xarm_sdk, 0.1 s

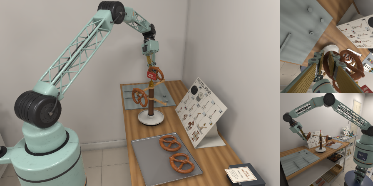R 637 -616 251, -54 -1 -84, -75 -45 48, 16. Base. Camera -793 -341 862, 88 -11 -47, -13 -99 -2
arm.set_servo_cartesian([637.3, -616.4, 251.2, 150.3, 13.8, -66.6])
arm.set_gripper_position(78)
base.move(0.0, 0.0, 0.0)

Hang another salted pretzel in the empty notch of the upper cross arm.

arm.set_servo_cartesian([606.2, -641.9, 238.1, 153.1, 22.6, -66.0])
arm.set_gripper_position(1)
